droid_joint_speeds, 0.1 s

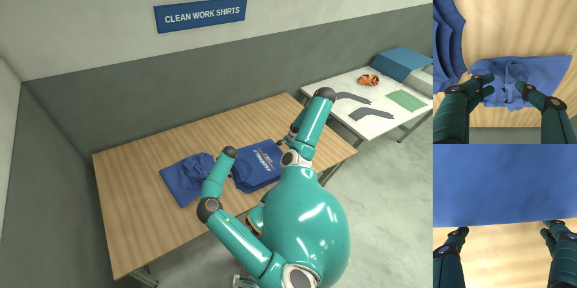R joints 42 134 -119 119 146 -13 -13, -3 -591 35, 2 0 -100, 62 -78 1, 125, tips 0 -72 146, 12 71 146, -12 70 146. L joints 109 0 -81 75 -99 79 151, 377 -229 141, 25 -8 -97, 61 79 9, 35, tips 0 27 146, 12 -26 147, -12 -26 147. Torso joints 476. Base. Camera 254 358 1099, 14 -63 -76, -96 -27 4

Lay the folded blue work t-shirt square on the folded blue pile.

[-0.05, 0.03, 0.12, 0.09, -0.51, 0.02, 0.58, 0.01, 0.000, 0.000, 0.000, 0.000, 0.000, 0.000, 0.000, 0.000, 0.000, 0.04, 0.01, 0.01, 0.02, 0.00, 0.02, 0.02, 0.72, 0.000, 0.000, 0.000, 0.000, 0.000, 0.000, 0.000, 0.000, 0.000, -0.007, 0.000, 0.000, 0.00]
